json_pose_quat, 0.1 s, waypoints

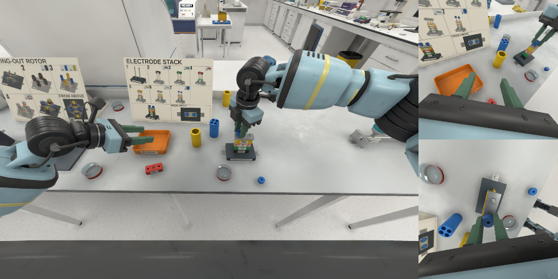R 534 -113 132, 0 0 -100, -89 -45 0, 22. L 497 217 159, 57 -58 -57, -71 -70 0, 56. Base. Head 0 49. Camera 173 0 499, 66 0 -75, 0 -100 0
{"right": {"position": [0.534, -0.113, 0.132], "rotation": [0.001, 0.853, -0.523, 0.001], "gripper": 0.022}, "left": {"position": [0.497, 0.217, 0.159], "rotation": [0.180, 0.819, -0.341, 0.425], "gripper": 0.056}, "base": [0.000, 0.000, 0.000], "head": [0.000, 0.849]}

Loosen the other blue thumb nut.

{"right": {"position": [0.534, -0.112, 0.132], "rotation": [0.001, 0.915, -0.403, 0.001], "gripper": 0.000}, "left": {"position": [0.496, 0.218, 0.158], "rotation": [0.183, 0.815, -0.345, 0.429]}, "head": [-0.004, 0.845]}
